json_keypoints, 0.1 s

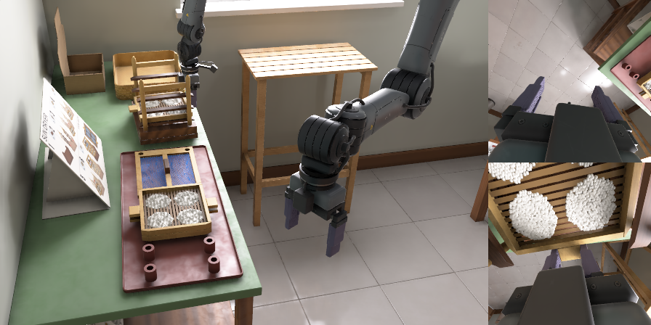R 98 -649 87, 0 0 -100, -42 -91 0, 39. L 545 338 308, 0 0 -100, 0 -100 0, 94. Base. Camera 1156 809 947, -57 -62 -53, -74 67 2
{"right": {"points": [98.4, -648.8, 207.4, 110.9, -621.7, 87.4, 86.0, -675.6, 87.3]}, "left": {"points": [545.0, 338.1, 428.4, 544.9, 281.1, 308.4, 544.9, 395.1, 308.4]}, "base": [0.0, 0.0, 0.000]}

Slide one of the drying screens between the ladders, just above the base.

{"right": {"points": [98.3, -648.9, 206.3, 116.3, -609.2, 86.5, 80.1, -687.6, 86.2]}, "left": {"points": [545.1, 338.3, 428.7, 545.2, 281.3, 308.7, 545.1, 395.3, 308.7]}, "base": [-0.1, -0.1, 0.000]}
